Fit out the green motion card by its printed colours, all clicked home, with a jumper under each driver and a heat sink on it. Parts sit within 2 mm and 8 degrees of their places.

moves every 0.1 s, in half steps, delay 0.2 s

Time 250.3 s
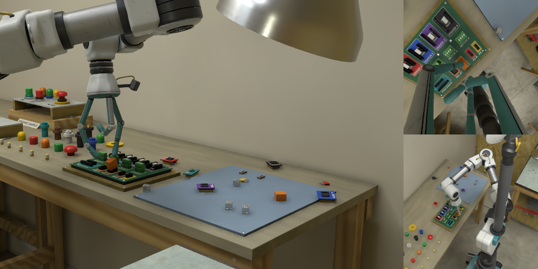C513 R443588577502599486453489413052t500474700i462478623m477513699e488497514

R496502499
R496502499501502502500
R496506499t500499499
R497510499
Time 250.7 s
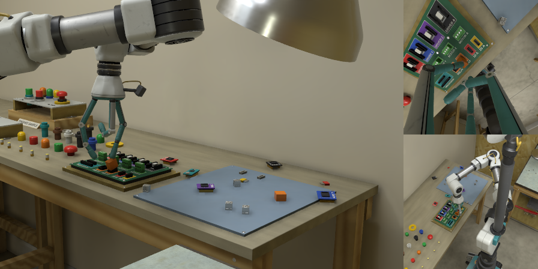C513 R442589577495599491450490414052t500474700i462478623m477513699e488500507

R498514501t500497500
R500516500t500494502
R500518500t500490504
Rt500487505
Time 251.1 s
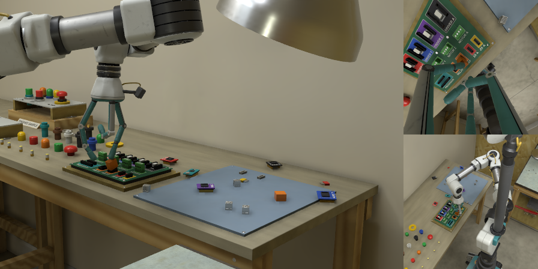C513 R442590577495600491449490414049t500479697i462478623m477513699e488501507

R499518498t500484505
Rt500481505
Rt500478505
Rt500475504
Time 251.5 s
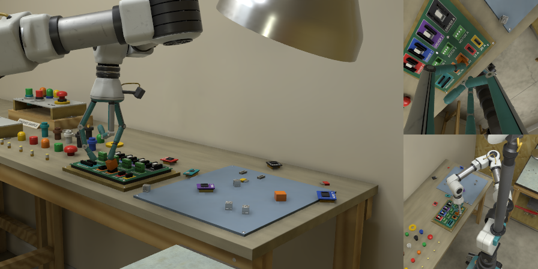C513 R442590577496600492449491414048t500480698i462478623m477513699e488501507

Rt500474504
Rt500473504
hold
Rt500476504
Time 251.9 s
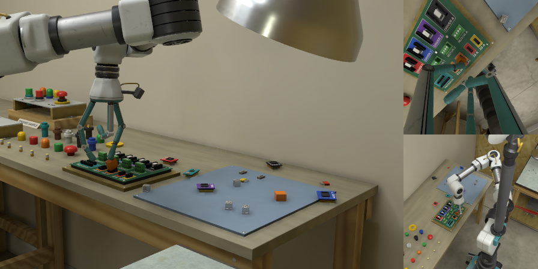C513 R441590576496600492449491414050t500477697i462478623m477513699e488501507

R504520505t500477504
R504522505t500479504
R503524503t500480504
R503524503t500481505
R503524501t500483505
Rt500484505
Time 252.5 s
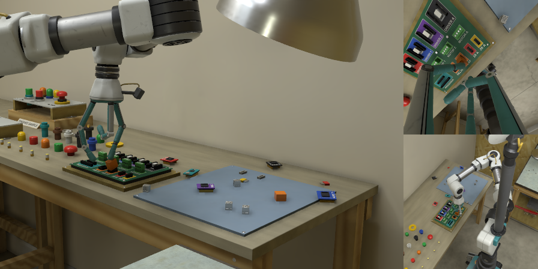C513 R442591577496600493449492414048t500479696i462478623m477513699e488501507

hold
Rt500483505
hold
Rt500482505
R501526497
R501528497t500481505
hold
R501530497
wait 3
R499532496
R499534496
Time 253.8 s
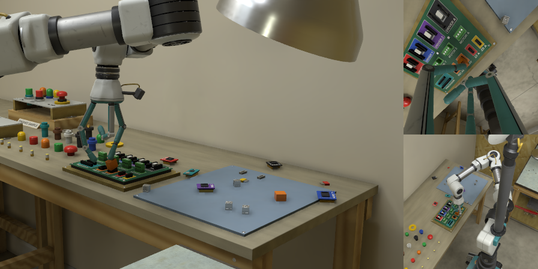C513 R442591577496600494449493414047t500482695i462478623m477513699e488501507

hold
R501536496t500481505
hold
Rt500482505
Rt500485506
Rt500488506
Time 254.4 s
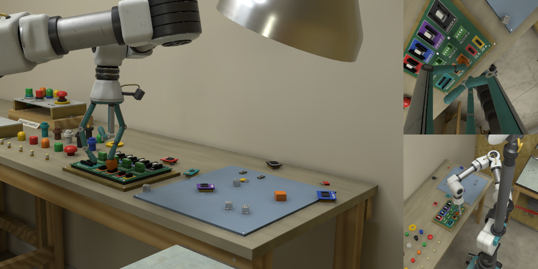C513 R442591577497600494449493414046t500482693i462478623m477513699e488502507

Rt500491506
Rt500492506
R497534492t500493506
R497534492t500491506
R501528497t500480507
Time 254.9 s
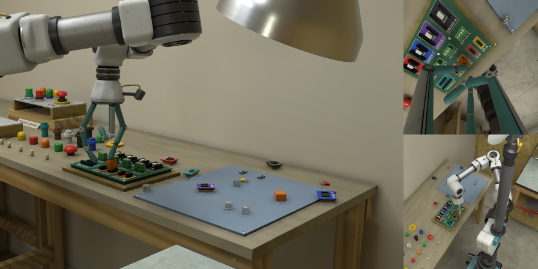C513 R442592577496600493449492414042t500488692i462478623m477513699e488502507

R503522501t500471508
Rt500471508
Rt500471507
Rt500471507
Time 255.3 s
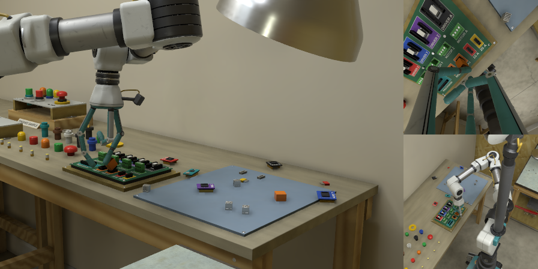C513 R441595576495600491450490414040t500491693i462478623m477513699e488503508

Rt500471507
hold
Rt500471506
hold
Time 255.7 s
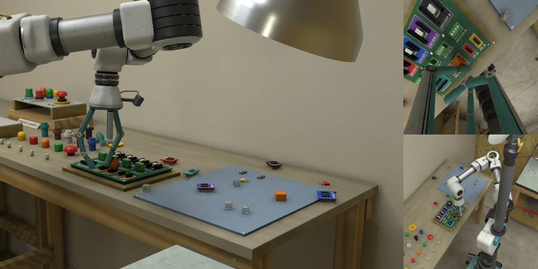C513 R441595575495600491450490414042t500489692i462478623m477513699e488503507

R507512508
R508506510
R508500510
R508494510t500471506
R507490508t500471506
R505486509t500471506
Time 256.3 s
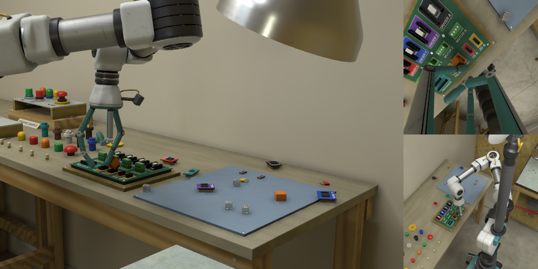C513 R441594575495599491450490414044t500485693i462478623m477513699e488503507

R503486508
R500488506t500481505
R496480501t500504503e497488492
R496474499t500512501
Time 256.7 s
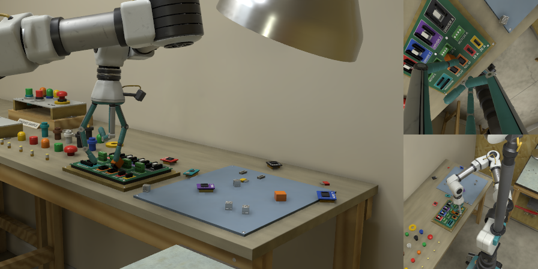C513 R442591577495599491449490414063t500458699i462478623m477513699e488502507

R497474499t500512500
R498476501t500508499
R497476499
R497478499
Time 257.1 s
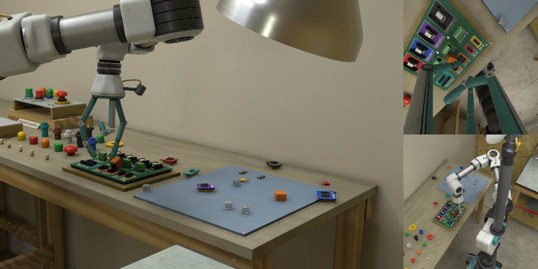C513 R442587577495599491450490414053t500472700i462478623m477513699e488499507

R497478499
R496482501
R496486501
hold
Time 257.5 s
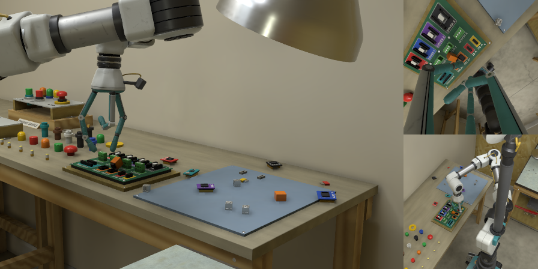C513 R442583576495599491450490414053t500473700i462478623m477513699e487498506

hold
R497496499
hold
hold
hold
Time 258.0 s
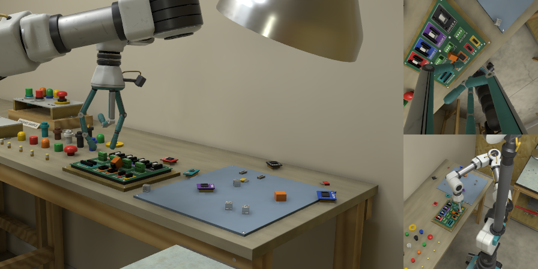C513 R442582576495599491450490414053t500473700i462478623m477513699e487498506

hold
R499500503500496500500
R499502504499488503500
R501504510496468508500
R503506516494448513500
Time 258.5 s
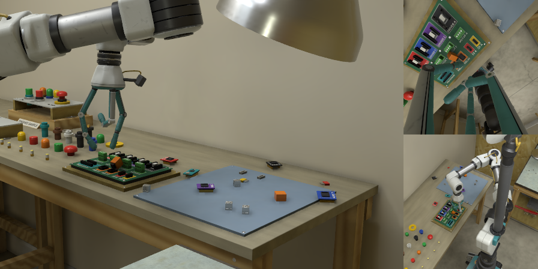C513 R442583577495599491452489413053t500473700i462478623m477513699e487498506

R509508525493426522500e505516532
R511512530490410527500e504518547
R513514531492402532500e505522549
R511516532496400536500
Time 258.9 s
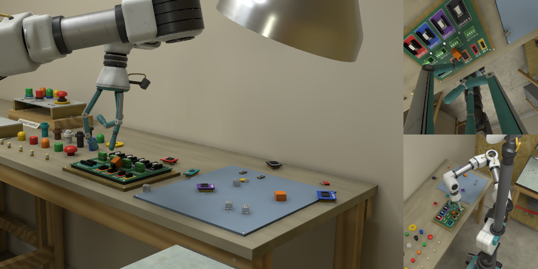C513 R444584580488598483492482402053t500473700i462478623m477513699e488500513

R513514531499400540500
R511514532501400544500
R512514534502400548500
R512514534505404549500e497536556
